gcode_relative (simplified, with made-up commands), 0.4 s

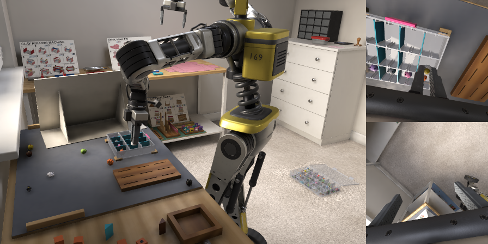R 586 -317 422, 15 0 -99, -88 -45 -13, 110. L 269 351 68, 7 12 -99, -86 50 0, 13. Base. Camera -460 1099 551, 52 -77 -37, -82 -57 1

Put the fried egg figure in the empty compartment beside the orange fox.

T2 G91 G1 X-0.7 Y-0.4 Z-3.5 A-0.1 B0.1 C-1.4 S11.3
